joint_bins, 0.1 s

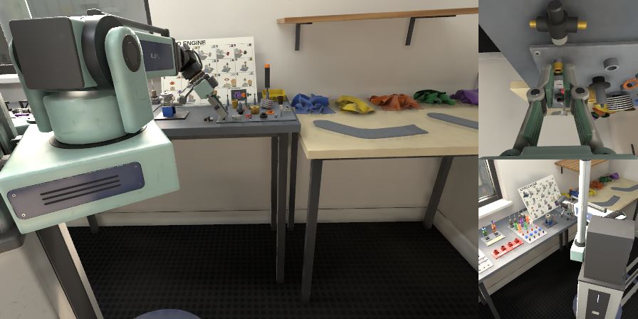R joints -55 84 22 22 -32 -81 88, 441 354 880, 47 -25 -85, 48 88 0, 10. Torso joints 639. Base. Camera 68 -543 1161, 39 81 -44, 89 -45 -5

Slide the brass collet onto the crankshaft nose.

128 129 128 128 128 127 127 1 128 128 128 128
